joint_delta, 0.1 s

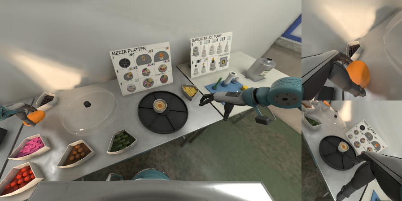R joints 59 86 -61 129 82 -47 1, 401 -290 172, 0 0 -100, 74 68 0, 96, tips 15 -12 123, 24 104 125, 6 107 125. L joints -5 62 18 83 48 -55 24, 422 654 73, 0 0 -100, -82 -57 0, 86, tips 15 4 124, 24 -97 126, 6 -97 125. Torso joints 299. Base. Head 0 52. Camera 147 0 568, 62 0 -78, 0 -100 0

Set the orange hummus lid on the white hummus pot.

R500500500500500500500499t500500500i500502500m500500500 L498505506505504492501485t500486502i499507501m500507500 E500500
